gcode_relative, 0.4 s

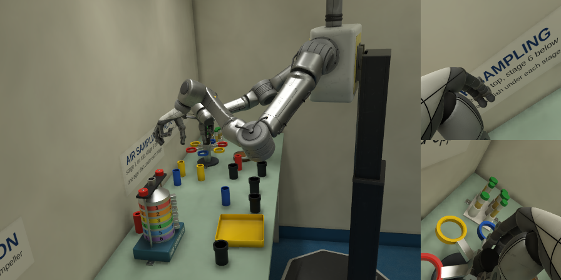R 695 -49 954, 1 0 -100, 14 -99 0, 31, tips 15 26 134, 26 73 135, 7 74 135, -12 47 60. L 601 417 1121, 0 0 -100, -97 -24 0, 72, tips 11 -7 134, 26 -95 135, 7 -95 135, -11 -43 71. Base. Camera -153 1537 1589, 43 -84 -33, -90 -44 -8

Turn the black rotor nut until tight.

T1 G91 G1 X-0.1 Y-0.5 Z0.3 A0.0 B0.0 C0.0 S32.6
T1 M100 (thumb) -1.1 -23.2 6.1
T1 M100 (index) 1.7 11.4 2.9
T1 M100 (middle) 0.5 10.6 3.4
T2 G91 G1 X0.0 Y0.0 Z0.0 A0.0 B0.0 C0.0 S72.2
